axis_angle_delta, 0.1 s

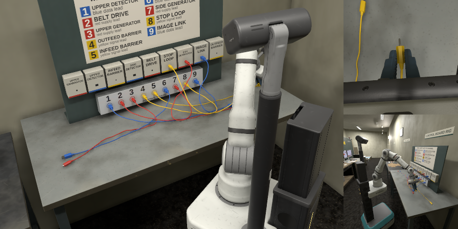R 245 -586 119, -12 -48 -87, -97 23 0, 13. Base. Camera -336 871 936, 52 -66 -54, -81 -59 -6

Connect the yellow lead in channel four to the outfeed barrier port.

position: 1.7 -0.2 3.0; rotation: 0.00 0.00 1.00 10.0; gripper: 0.0
base: 0.0 0.0 0.0
